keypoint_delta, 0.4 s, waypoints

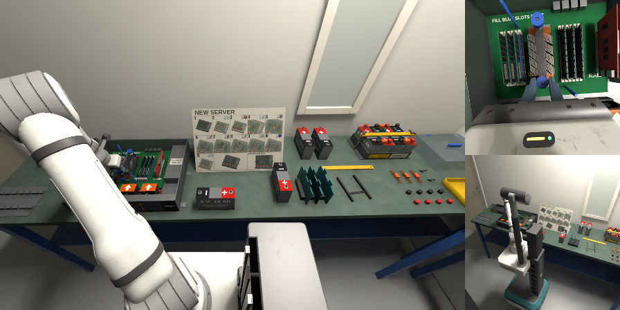R -499 653 543, -2 93 36, 100 1 3, 25. Base. Head -90 46. Camera 737, 0 72 70, 100 0 0

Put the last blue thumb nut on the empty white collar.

R500504500487501500517500500
